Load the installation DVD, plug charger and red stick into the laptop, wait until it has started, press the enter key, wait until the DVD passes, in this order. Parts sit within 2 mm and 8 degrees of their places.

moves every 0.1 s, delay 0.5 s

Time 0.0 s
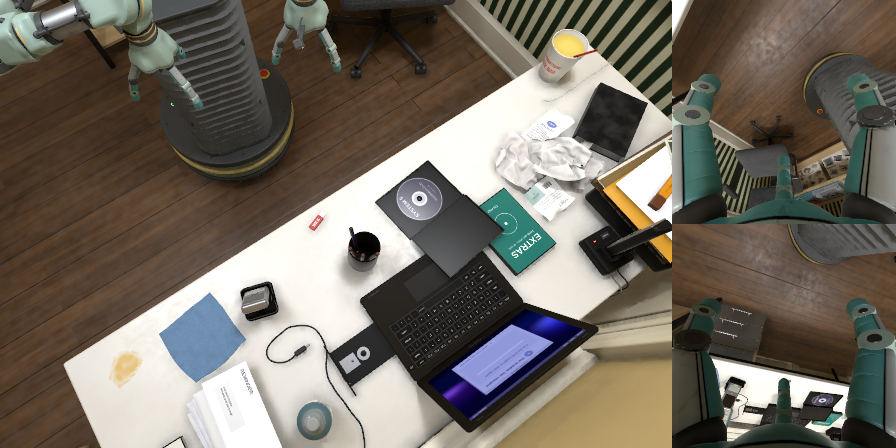C571 R407704405500600500593500537142t500418647i571541647m429541647e339660397 L484705431500600500407500463142t500582647i571459647m429459647e519661490

R499499501 L499499501
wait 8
R500500500t500501500i499500500m501500500
R506506499500503500500t500509500i492496500m508496500
R515514496500506501500t500512500i490494500m510494500
R528527493500511502500t500511500i491494500m509494500
R540538489499515502500t500508499i491495499m509495499
R549546487499518503500t500506500i491495500m509495500
R554551486499519503500t500505500i491495500m509495500
R555552486499520503500t500506500i490494500m510494500
R555553486499520503500t500507500i490494500m510494500
R553551486499520502500t500508500i490494500m510494500
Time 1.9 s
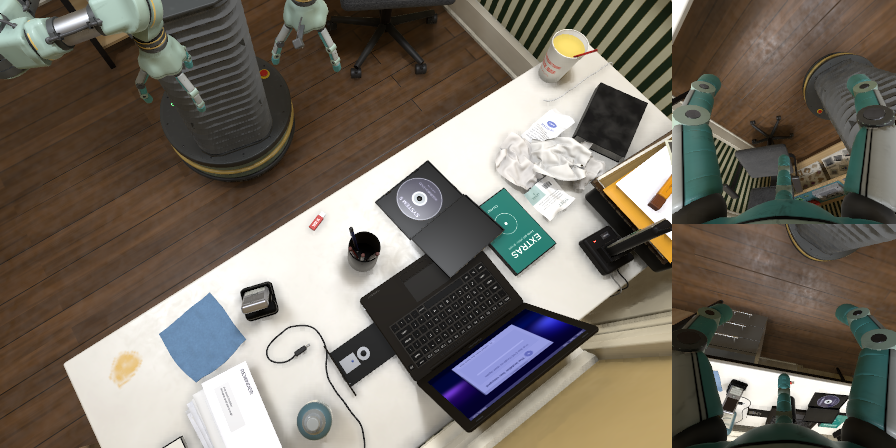C571 R412708404499600500595501531123t500431647i560535647m440535647e343662396 L483705431500600500407500463142t500582647i571459647m429459647e519661490

R550548487499518502500t500508500i490494498m510494498
R540539490498515502500t500508500i491495496m509495496
R529528493498511501500t500508500i496498499m504497499
R517516496t500508500i497498498m503498498
R508508498t500506498
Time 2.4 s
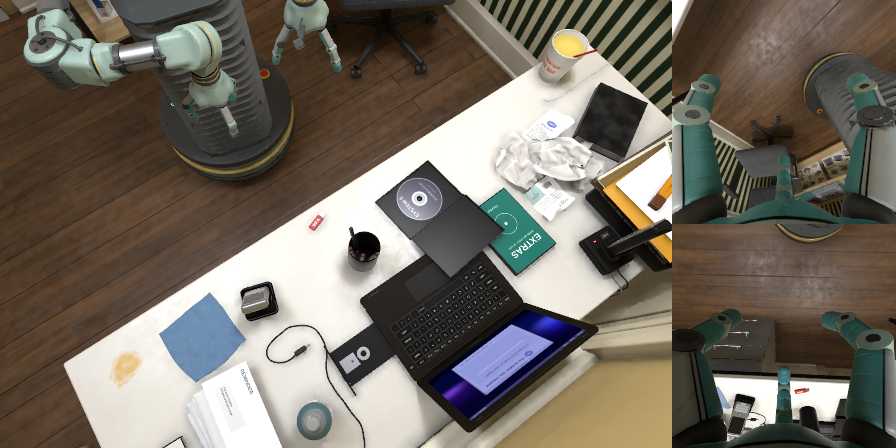C571 R432727399494600501600506507094t500441647i546526647m454526647e363673399 L484705431500600500407500463142t500582647i571459647m429459647e519661490

Rt500505499i491495496m509495496
R500500500500501500500i500500499m500500499
Rt500507499i496498499m504498499
Rt500503497i504502501m496502501
Rm497502501
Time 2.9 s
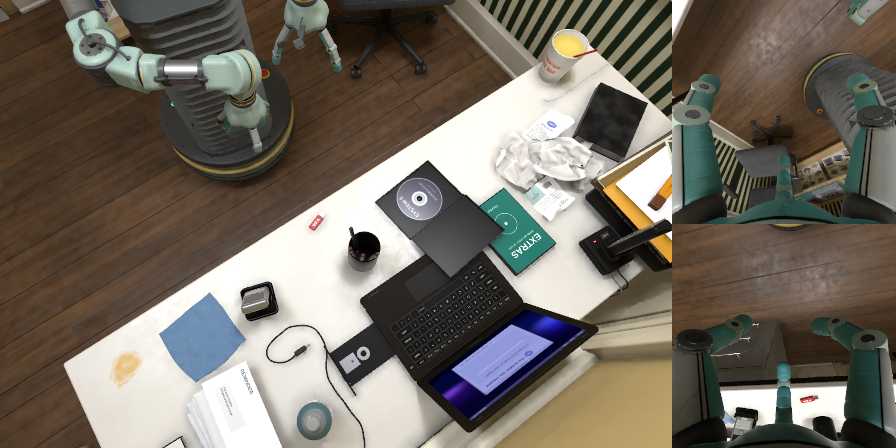C571 R445740395492600501599508490071t500453647i536521644m464521644e380682405 L484705431500600500407500463142t500582647i571459647m429459647e519661490

hold
B503498504
B508495510
B516492518
B522489525
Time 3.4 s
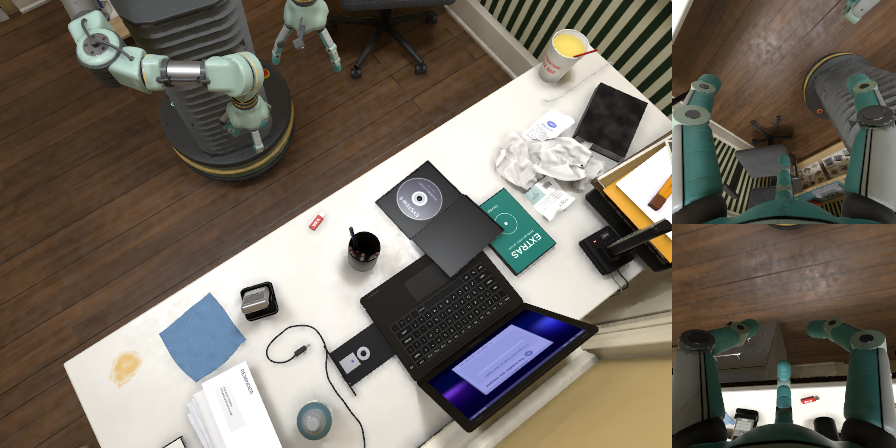C571 R446741395491600501599509489061t500460644i533519642m467519642e381682406 L484705431500600500407500463142t500582647i571459647m429459647e519661490

L499499498 B529485533
B534482540
B540480546
B545478551
B550476557
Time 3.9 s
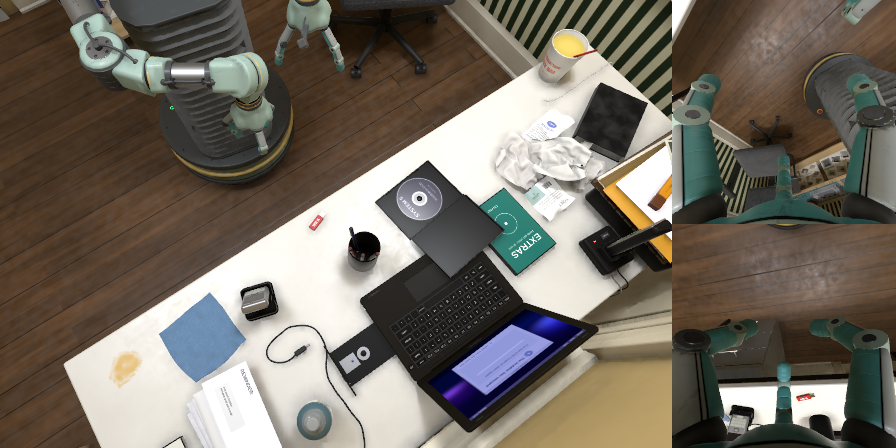C571 R449740393492600500599508492065t500459643i535520643m465520643e383682403 L486705430500600500408500460142t500582647i571459647m429459647e519661490

B554474561
B557473565
B559472567
B561472570
B562471571
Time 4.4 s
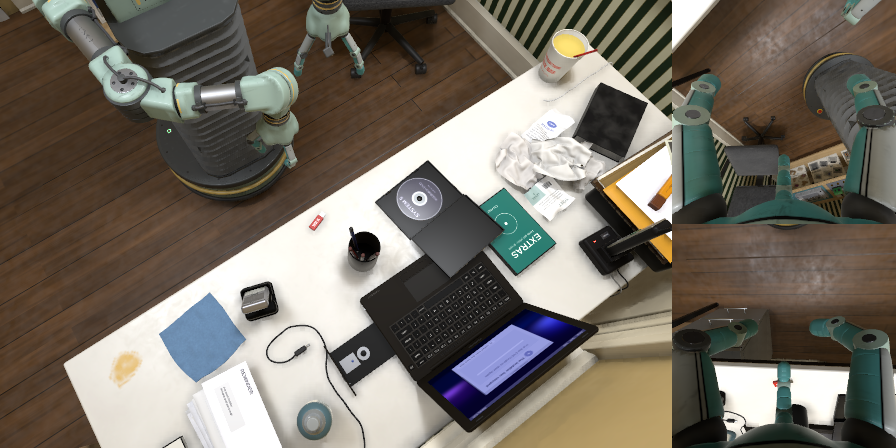C571 R464741384492600499599508506065t500459643i535520643m465520643e398682384 L495705426500600500414500448142t500582647i571459647m429459647e520661489

B562471571
B561471570
B560472568
B558472565
B555474562
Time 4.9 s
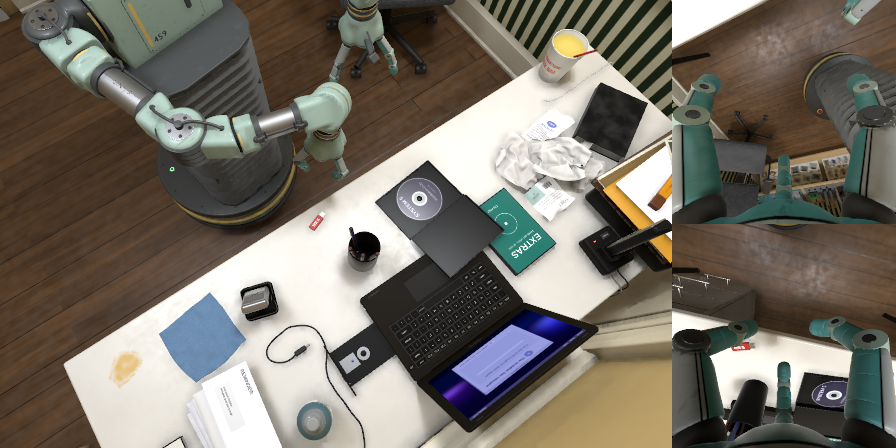C571 R491741374492600498596508528065t500459643i535520643m465520643e427682360 L512705421500600500428500430142t500582647i571459647m429459647e523661490

B551475558
B547477554
B542479548
B536482542
R498498500 B530485535
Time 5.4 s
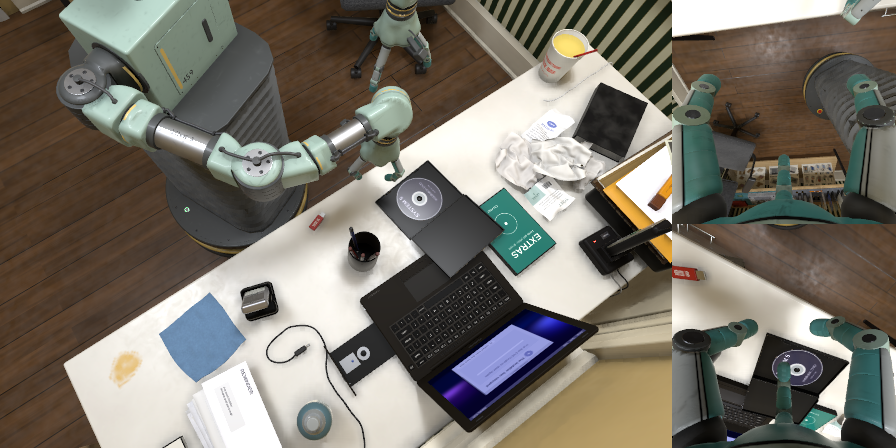C571 R525741370493600495585509552065t500459643i535520643m465520643e463682341 L533705422500600500449500414142t500582647i571459647m429459647e525661490

B524488528
B518491520
B511494513
hold
hold
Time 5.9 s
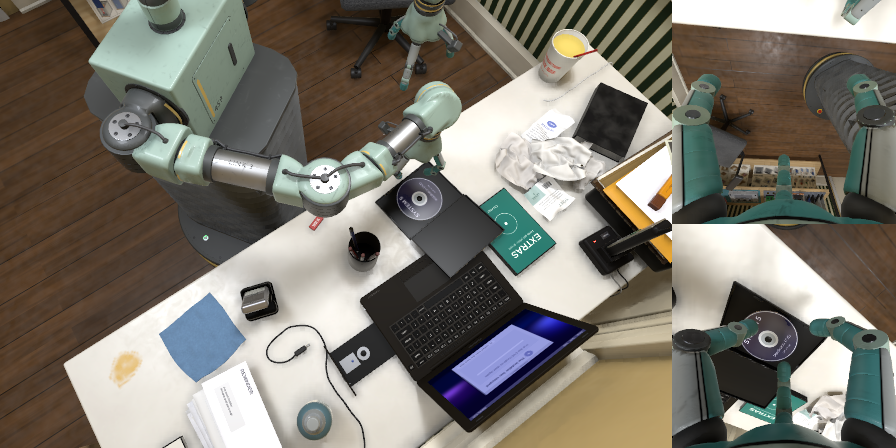C571 R547741373494600494575509566065t500459643i535520643m465520643e493682333 L546705425500600500464500407142t500582647i571459647m429459647e526661491

hold
hold
hold
hold
hold
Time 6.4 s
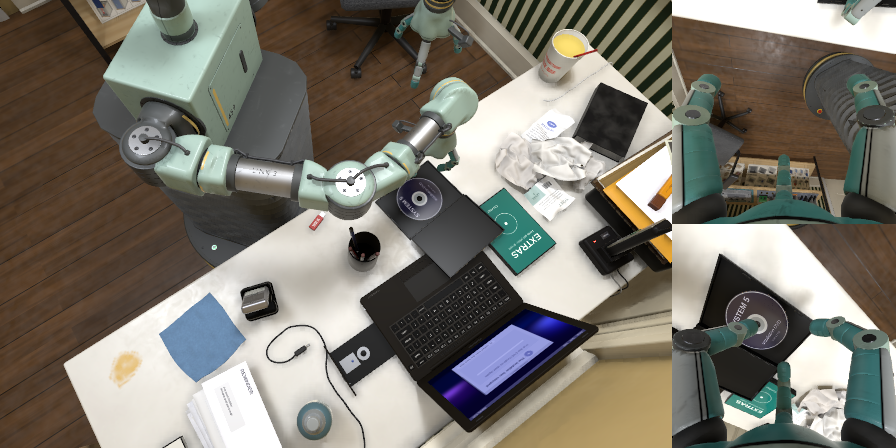C571 R553741374494600494571509569065t500459643i535520643m465520643e504682331 L550705426500600500469500405142t500582647i571459647m429459647e527660492

hold
R498499499
R499506497
R499512495
R499512494
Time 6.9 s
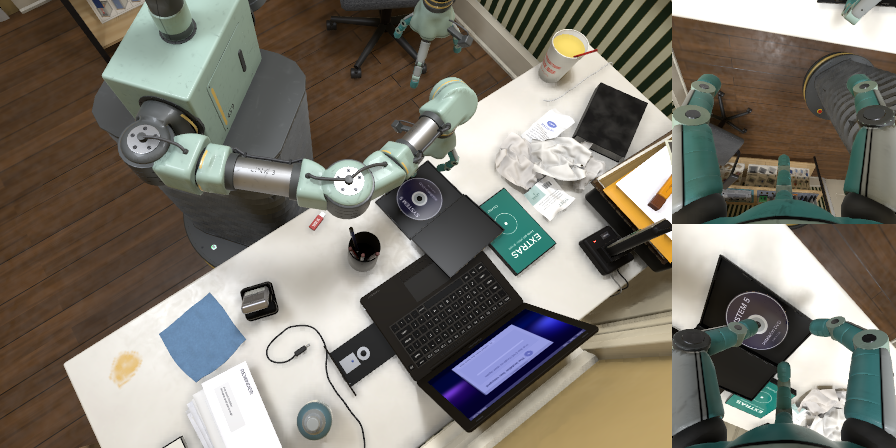C571 R553741374494600494572509569065t500459643i535520643m465520643e503682331 L550705426500600500469500405142t500582647i571459647m429459647e527661491

R499508496
hold
hold
hold
hold
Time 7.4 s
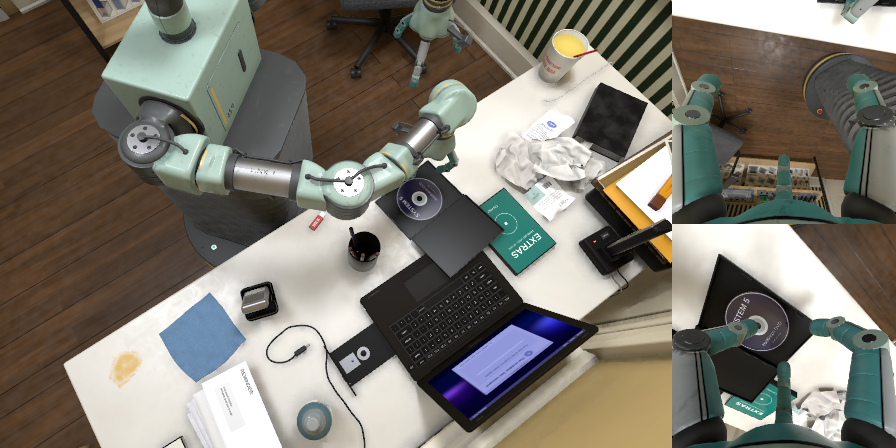C571 R553742374494600494572509569065t500459643i535520643m465520643e503683331 L550705427500600500469500405142t500582647i571459647m429459647e527660491

hold
hold
hold
hold
hold
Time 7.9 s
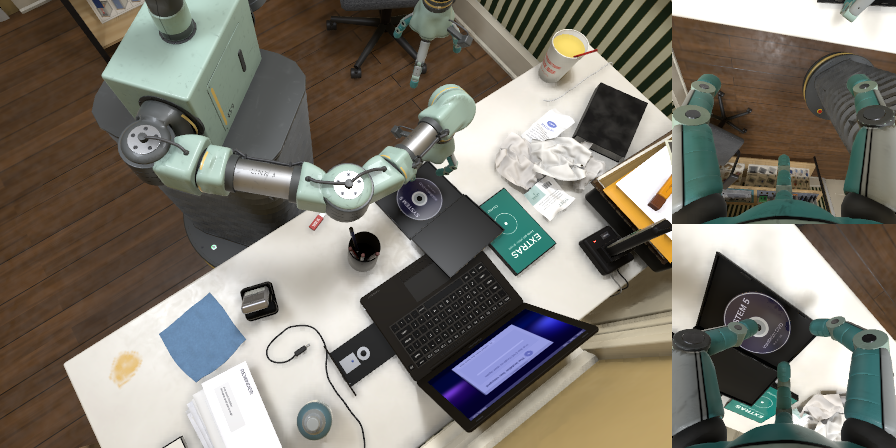C571 R553744373494600494572509569065t500459643i535520643m465520643e503685331 L550705426500600500469500405142t500582647i571459647m429459647e527661491

R497497499
hold
hold
hold
hold
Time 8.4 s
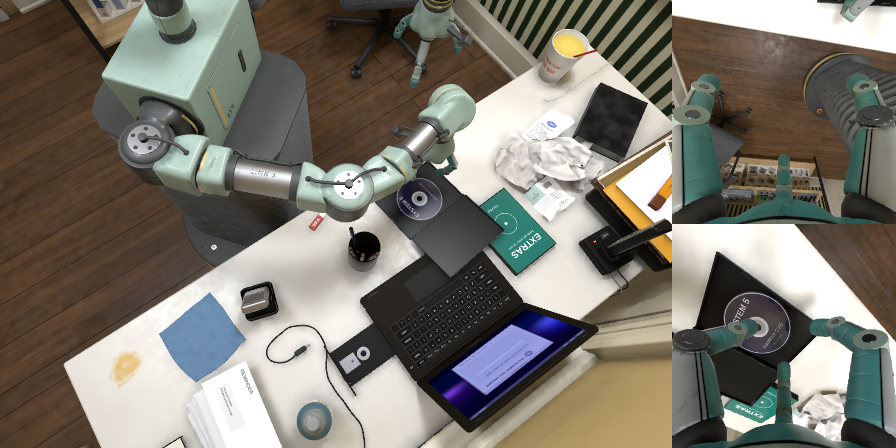C571 R553744373494600494572509569065t500459643i535520643m465520643e503685331 L550705426500600500469500405142t500582647i571459647m429459647e527661491

hold
Re501489502
Re501481502
Re501474503 Le501502499
Re500471504
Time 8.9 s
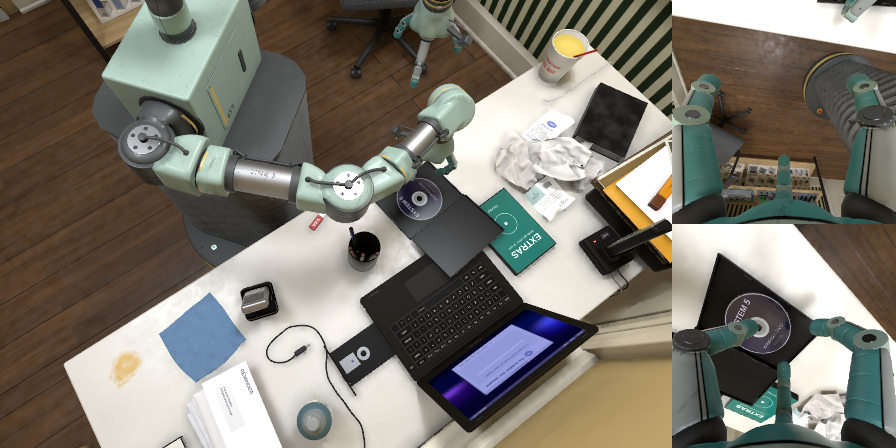C571 R553744373494600494572509569065t500459643i535520643m465520643e503685330 L550705426500600500469500405142t500582647i571459647m429459647e527661491

Re500470507
Re500471509
Re500468512
Re499470513
Re499475513
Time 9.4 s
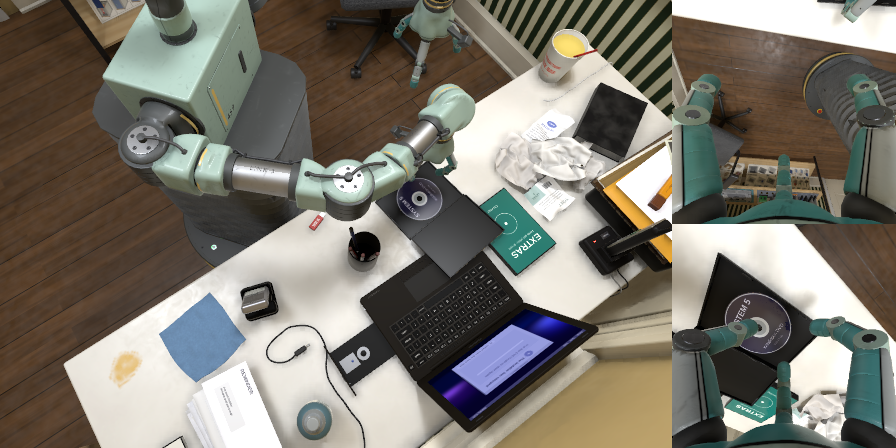C571 R553744373494600494571509569065t500459643i535520643m465520643e503680330 L550705426500600500469500405142t500582647i571459647m429459647e527661491

hold
hold
hold
hold
hold
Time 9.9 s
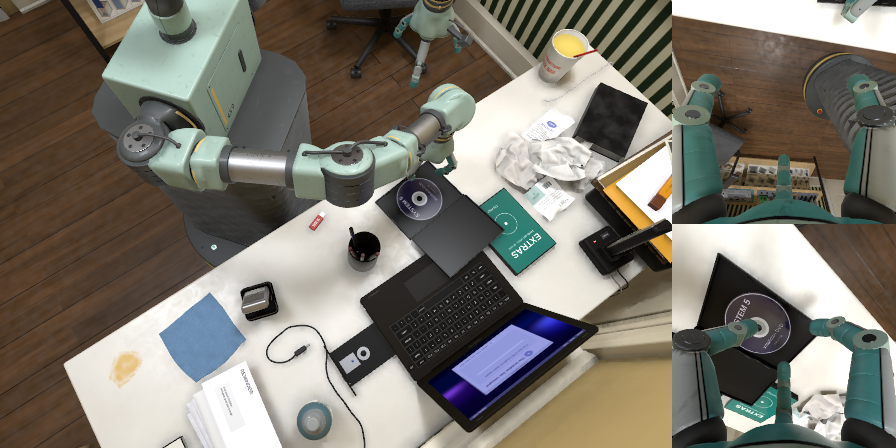C571 R553744373494600494571509570065t500459643i535520643m465520643e503669333 L550705427500600500469500405142t500582647i571459647m429459647e527661491

hold
R503508495501499500500
R507517489501498500500
R513529483501497500500
R515534480500496500500
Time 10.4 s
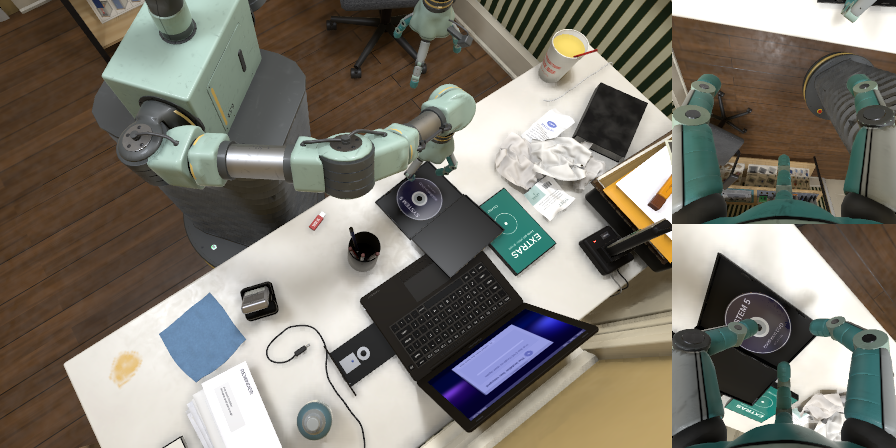C571 R553744373494600494572508569065t500459643i535520643m465520643e503665335 L550705426500600500469500405142t500582647i571459647m429459647e527661491

R513532483
R509526488500497499500
R504519493
R501514496
R499509498
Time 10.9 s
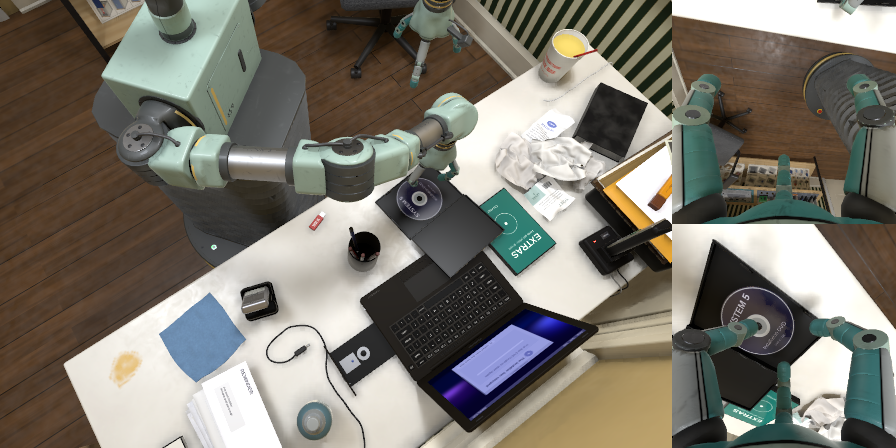C571 R556749370494600495570508571065t500459643i535520643m465520643e503668335 L550705426500600500469500405142t500582647i571459647m429459647e527661491

hold
hold
hold
hold
hold
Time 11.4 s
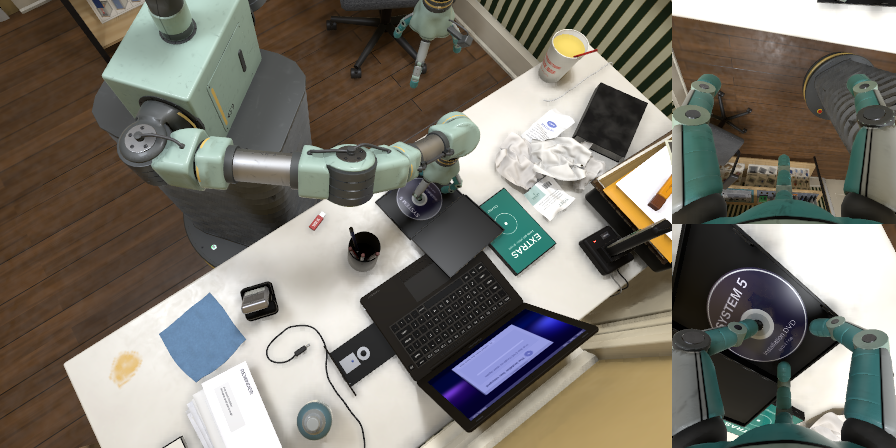C571 R559758366494600495568508573065t500459643i535520643m465520643e504676336 L550705427500600500469500405142t500582647i571459647m429459647e527661491

hold
hold
hold
hold
R499500499
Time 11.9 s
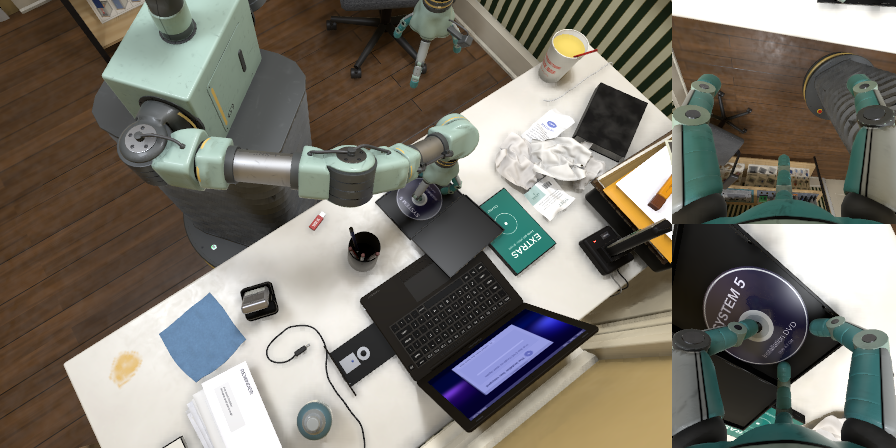C571 R559760366495600495568508573065t500459643i535520643m465520643e504677336 L550705427500600500469500405142t500582647i571459647m429459647e527661491

R499501498501500499500t500501499i499500499m501500499
R498502498502500498500
R498501499503500497500
R498501499503500497500
hold
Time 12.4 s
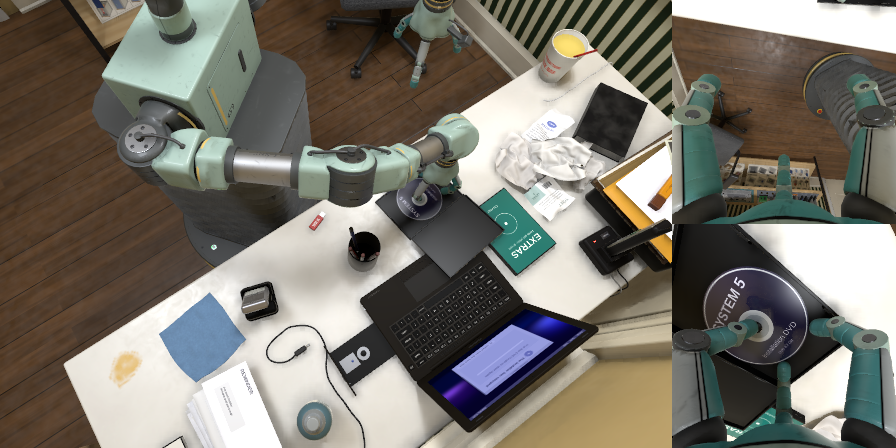C571 R559760366495600495568508573065t500459643i535520643m465520643e504677336 L550705426500600500469500405142t500582647i571459647m429459647e527661491

hold
Rt500502498i499499497m501499497
Rt500504499i497498499m503498499
Rt500507498i493496498m507496498
R498500500502500499500t500509498i491495498m510494498
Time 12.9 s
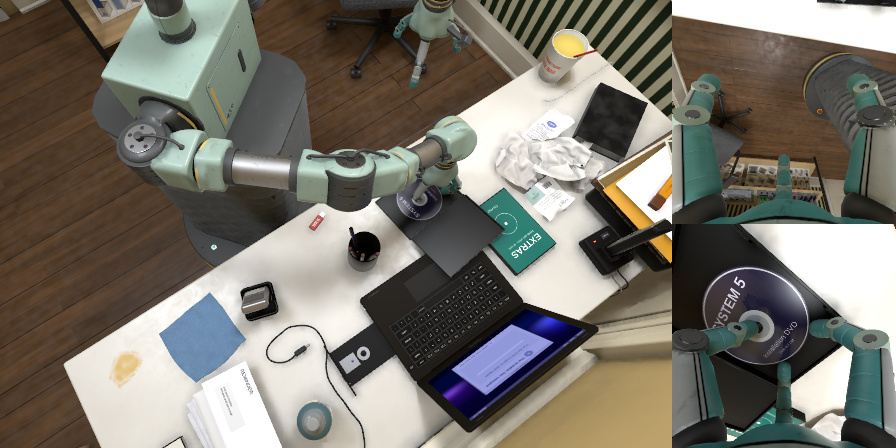C571 R559760366497600497568505573064t500460641i534520642m466520642e504677334 L549705426500600500469500405142t500582647i571459647m429459647e527661491

R498500500503500498500
R498499499504500496500t500509498
R497499499506500494500m506494497
R497497498507500493500t500493502i507504501m493502500
R497495498508500492500t500492501m490505500
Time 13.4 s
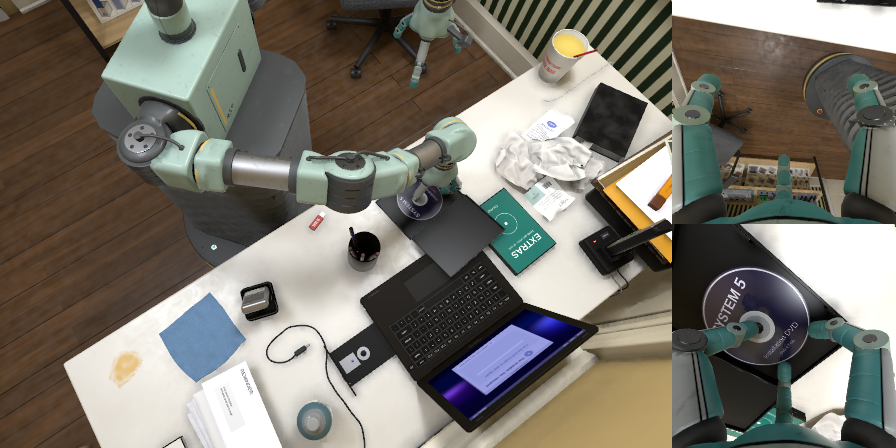C571 R559760366497600497568504573061t500460640i532519640m467520641e504677333 L550705426500600500469500405142t500582647i571459647m429459647e527661491

R497495498509500492500t500492501i508504501m490505500e492497474
R497495498508500492500t500495501m497502500e492499475
R497496498506500494500t500494502e494499482
R497497499504500496500m502499500
Rt500498500
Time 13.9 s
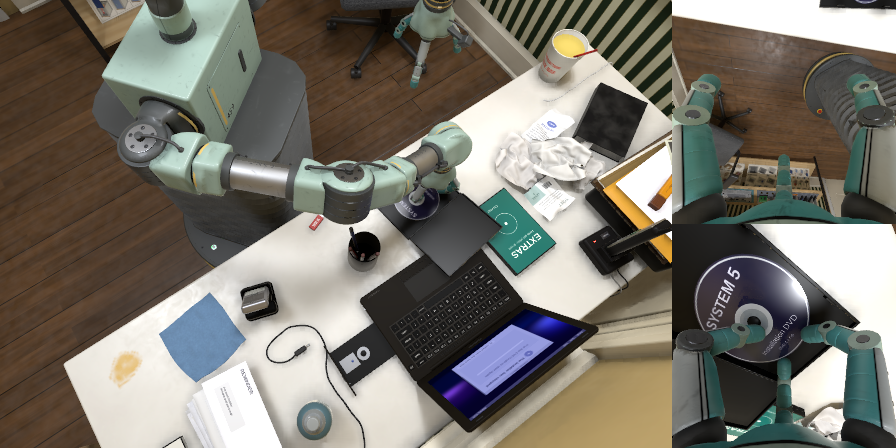C571 R559760366502600502568498573045t500468638i525515638m474516639e503677328 L550705426500600500469500405142t500582647i571459647m429459647e527661491

Rt500501498
Rt500501499
hold
R499498499500500500500t500501501
R498497499498500502500
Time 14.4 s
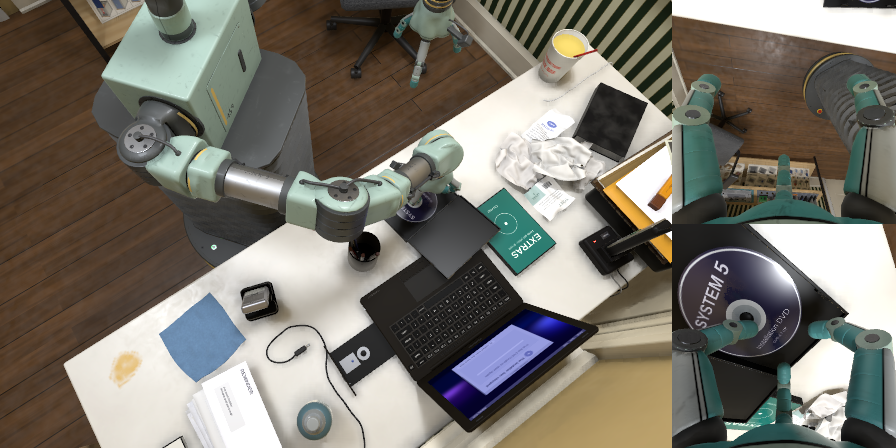C571 R559758366511599511567485572062t500460640i533519639m466519639e500675319 L550705426500600500469500405142t500582647i571459647m429459647e527661491

R498496500495500505500
R497498501491500508500
R496500502488500511500
R495502502487500512500
R495502502487500512500
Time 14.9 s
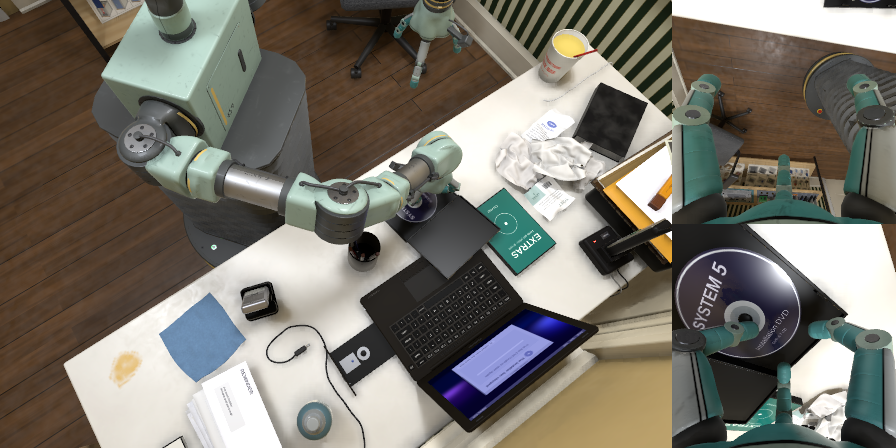C571 R559759366511599512567484572061t500461639i533519639m467519639e500676318 L550705426500600500469500405142t500582647i571459647m429459647e527661491

R496501502490500509500
hold
R497499500
hold
hold
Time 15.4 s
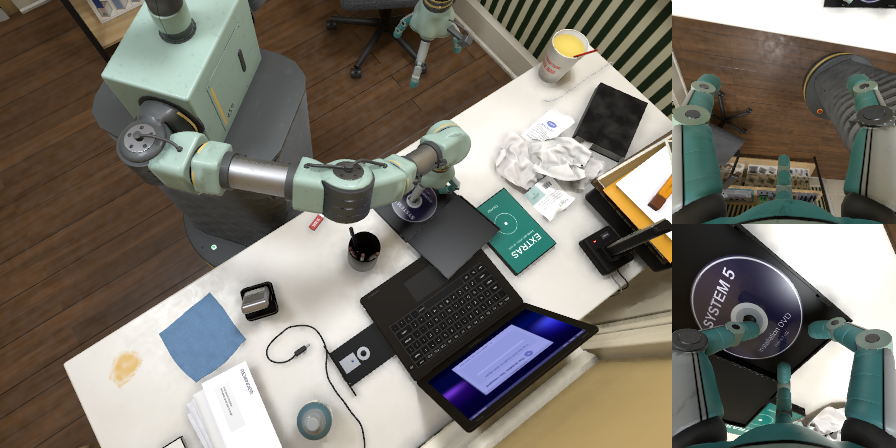C571 R558759366499600500568501573060t500462639i533519639m467519639e502675328 L550705427500600500469500405142t500582647i571459647m429459647e527661491

hold
hold
R498501499500500501500
R498502498499500501500
R497503497
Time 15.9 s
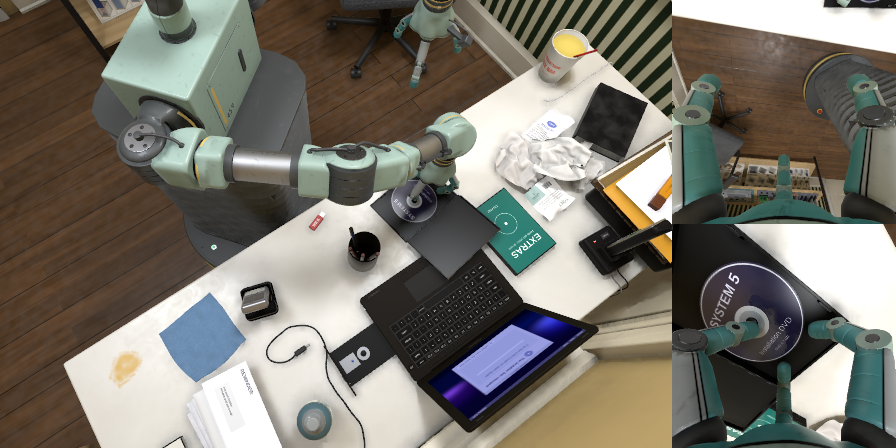C571 R557760366493599493568510573060t500462639i533519639m467519639e504676336 L550705426500600500469500405142t500582647i571459647m429459647e527661491

R496501497
R495500497
R495499496
hold
R496498497501500499500
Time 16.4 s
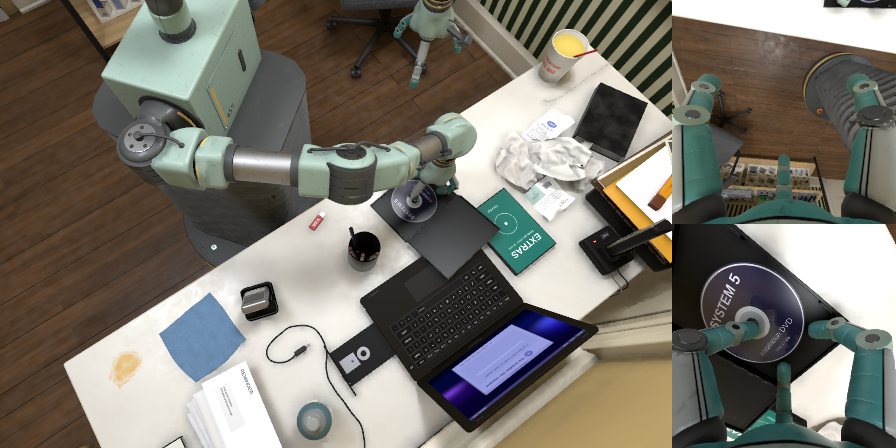C571 R557760366492599492568511573060t500462639i533519639m467519639e504676336 L550705426500600500469500405142t500582647i571459647m429459647e527661491

R496498497502500498500
R496497497504500496500
R497496497506500494500
R497495497507500493500
R497495497508500492500
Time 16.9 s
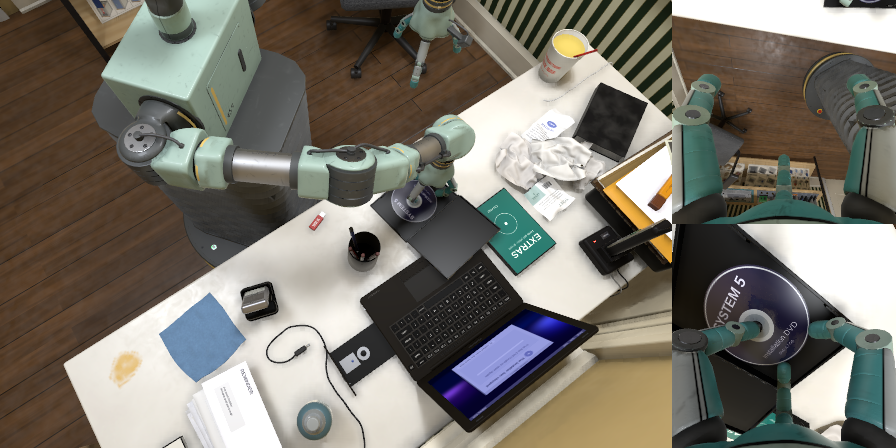C571 R556761365492599492568512573060t500462639i533519639m467519639e504676335 L550705426500600500469500405142t500582647i571459647m429459647e527661491

R496495498509500492500
R496495497508500493500
R496495498507500494500
hold
hold
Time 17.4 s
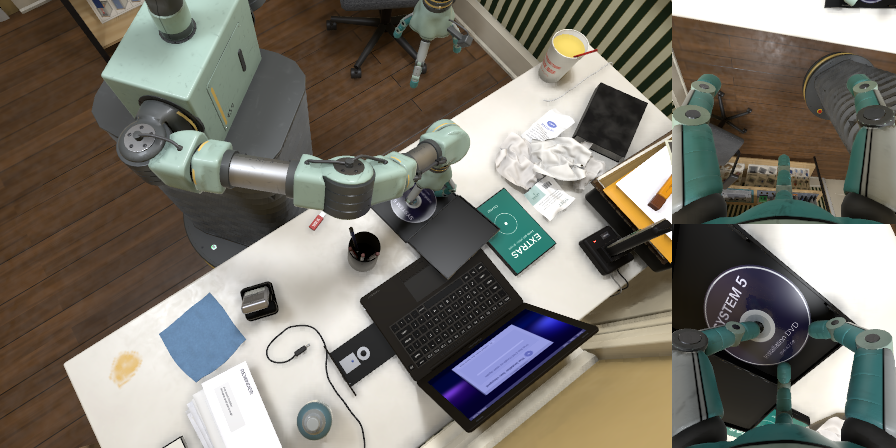C571 R555760364497600496568505573060t500462639i533519639m467519639e503675329 L550705427500600500469500405142t500582647i571459647m429459647e527661491

R498498499
hold
hold
hold
hold
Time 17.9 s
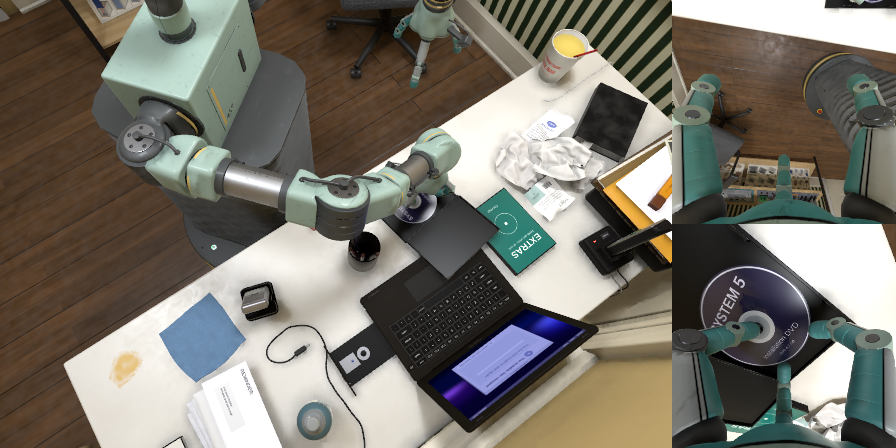C571 R555759364506600506568492573060t500462639i533519639m467519639e500674319 L550705426500600500469500405142t500582647i571459647m429459647e527661491

R497499499
R496499498
R495499496501500499500
R495498495
R494499494502500498500
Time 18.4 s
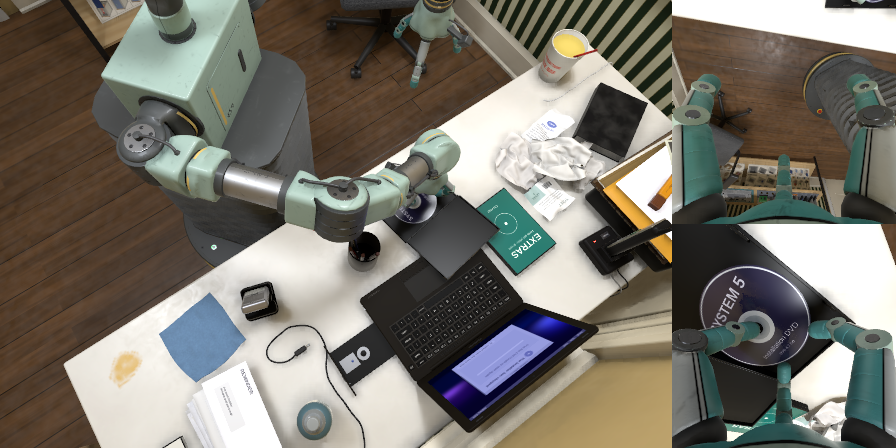C571 R555759363506600506568491573060t500462639i533519639m467519639e500674319 L550705427500600500469500405142t500582647i571459647m429459647e527661491

R494499495503500497500
R494499495
R495500496503500497500t500502498i498499497m502499497
R497500497t500503499i497498499m503498499
R498502499501500499500t500505498i493496498m507496498
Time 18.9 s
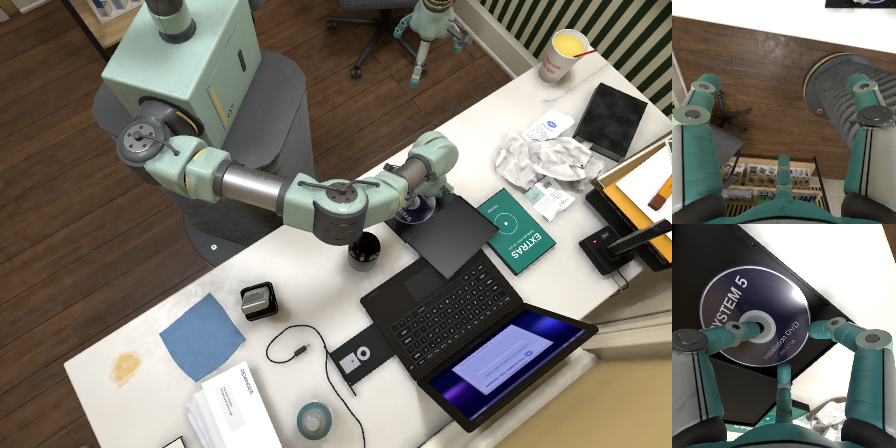C571 R554759363506600507568490573060t500462639i533519639m467519639e499673317 L550705427500600500469500405142t500582647i571459647m429459647e527661491

R500502501500500500500t500508498i491495498m509495498
R500502501t500506498m508495497
Ri495497498
Rt500504498i498499498
R499500500500500500500t500504496i499500496m505495494
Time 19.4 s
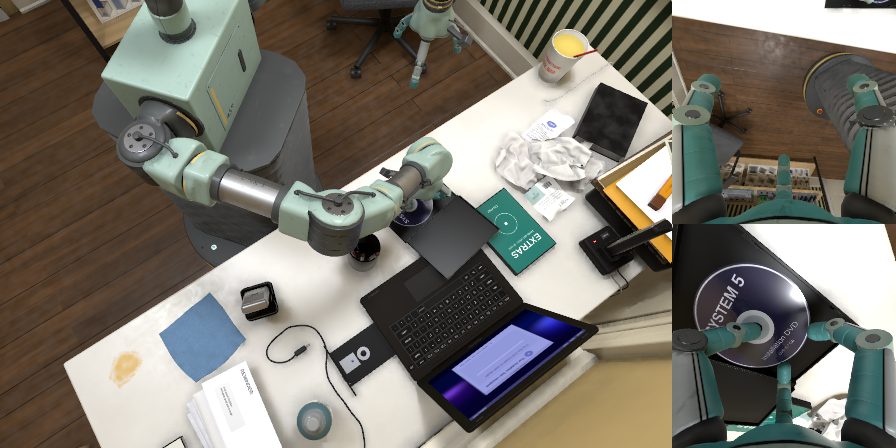C571 R553759361510599510568486572056t500464638i531518638m469518638e497674312 L550705426500600500469500405142t500582647i571459647m429459647e527661491

Rt500503496i502501497m504495495
Ri503502499m502496496
Rt500502499i504502501m501496498
Rt500502499i502501499m502496497
Rt500503498m502496497
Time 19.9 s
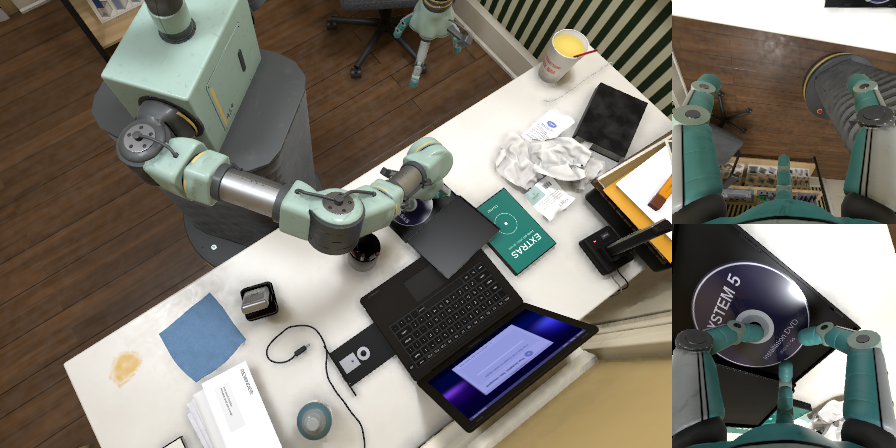C571 R553760362509599510568487572045t500467637i522513635m473519637e498674313 L550705427500600500469500405142t500582647i571459647m429459647e527661491

Ri501500499m501496498
Rm501497498
Rt500502499
R499497500t500501500i502501502m501497500
R500495500t500500502i504503504m498498503
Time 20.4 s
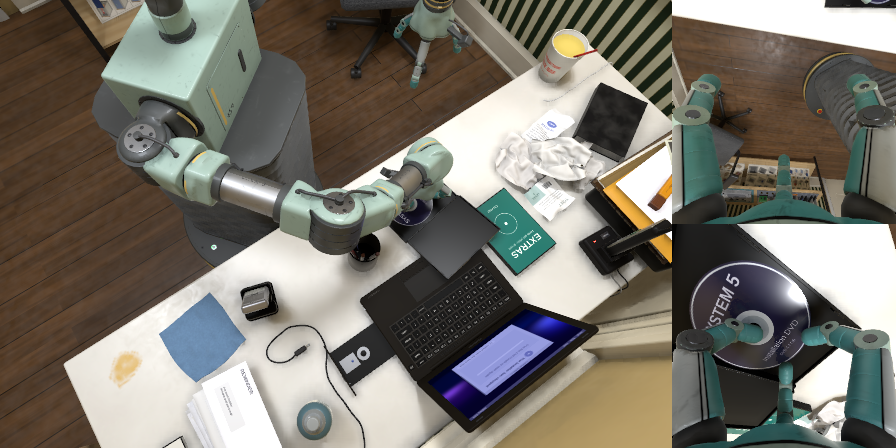C571 R553760362509599510568487572048t500466634i525515632m472519634e498674313 L550705426500600500469500405142t500582647i571459647m429459647e527661491

R500494501499500501500t500496507i507505509m495500507
R501494502498500501500t500497505i504503504m497500504
R500494503497500502500t500489508i506504508m493503508
R500496503497500503500t500493505i504502505m496503505
R500498502496500504500t500496504
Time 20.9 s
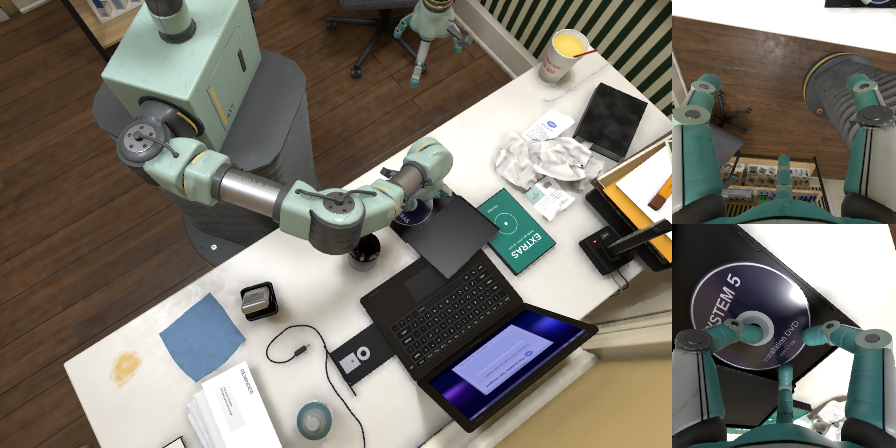C571 R553760362509599510568487572049t500466634i527515633m472518634e498674313 L550705426500600500469500405142t500582647i571459647m429459647e527661491

R499500502495500505500
R499501501495500505500t500501500m500500501
R498500501
hold
hold
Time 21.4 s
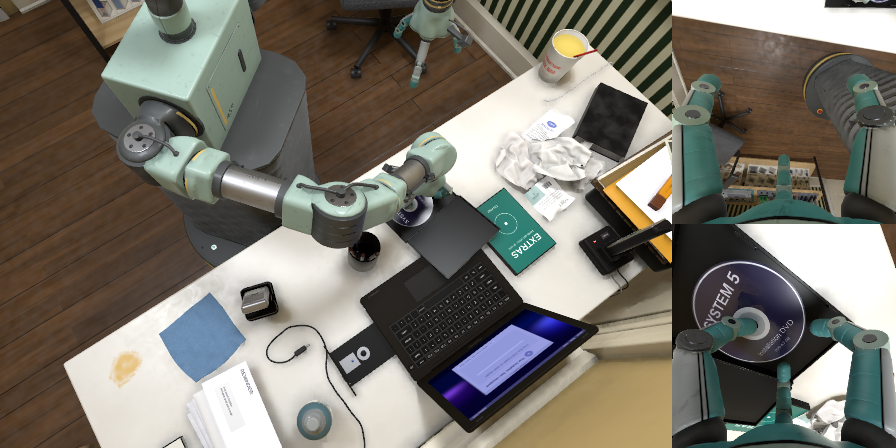C571 R554758363507600507568490573068t500457644i536521643m464521643e499673316 L550705427500600500469500405142t500582647i571459647m429459647e527661491

hold
hold
hold
hold
hold
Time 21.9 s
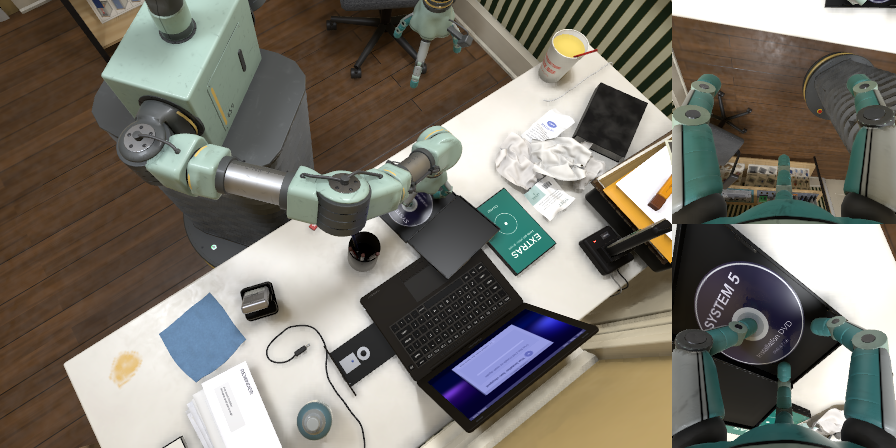C571 R554759363502600502568497573068t500458644i536521644m464521644e501673321 L550705427500600500469500405142t500582647i571459647m429459647e527661491

R498500499501500499500t500502500i497498500m503498500
R498502498501500498500t500505499i493496498m507496498
R497503497502500498500t500504495i497498495m503498495
Rt500501500i498499500m502499500
R497502498t500503500i497498500m503498500
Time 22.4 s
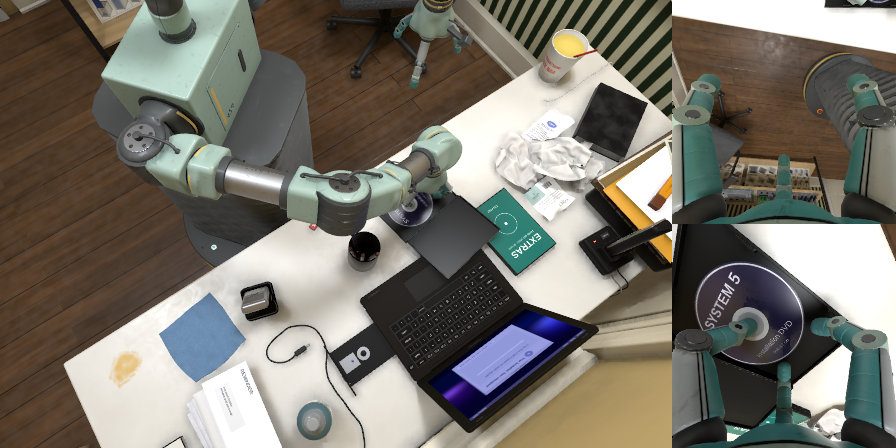C571 R553759363502600502568497573068t500458644i536521644m464521644e501673321 L550705426500600500469500405142t500582647i571459647m429459647e527661491

R498501499501500499500m504497501
R498502499501500499500t500505498i494497497m507496497
R498503499t500505497m507495496
R498502499501500499500t500506497i496497497m507494496
R498501499501500499500i495497498
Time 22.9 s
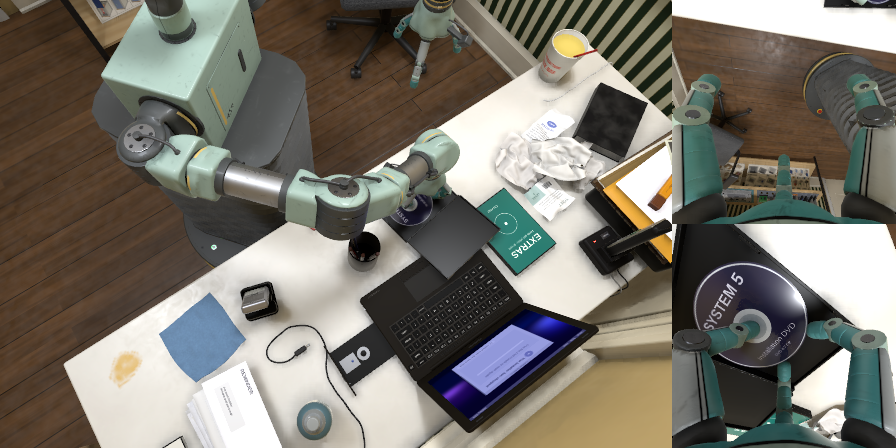C571 R553760363503600504568495573059t500462642i532519642m467519642e500674319 L550705426500600500469500405142t500582647i571459647m429459647e527661491

Ri495497498
R498500499501500499500m506493497
hold
hold
Rt500502500i499499499m502496499
